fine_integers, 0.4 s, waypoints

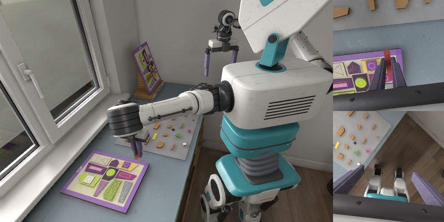R 370 40 1151, 0 0 -100, 0 -100 0, 128. L 186 517 850, 0 0 -100, -47 -88 0, 14. Base. Camera -491 485 1590, 80 -14 -59, -21 -98 -4
37030,3998,115128,-31391,23,1,12800,18587,51678,84955,30458,-7549,90,1409,0,0,0

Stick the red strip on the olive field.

37039,4018,115124,-31399,21,-10,12800,10591,61287,82387,30551,-7259,27,1000,0,-5,2
